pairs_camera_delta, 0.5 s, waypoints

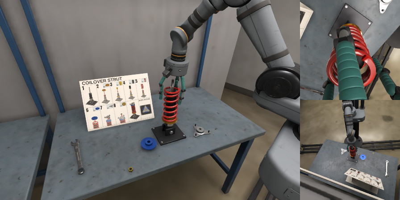R 110 -13 790, -6 83 56, 99 -1 12, 96. Base. Camera 646, 0 -86 -52

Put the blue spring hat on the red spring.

position x=-7 y=-95 z=-66 rotation rx=+0.0 ry=+0.0 rz=+0.0 grip=-1 | base forward=+0 left=+0 turn_left=+0.0
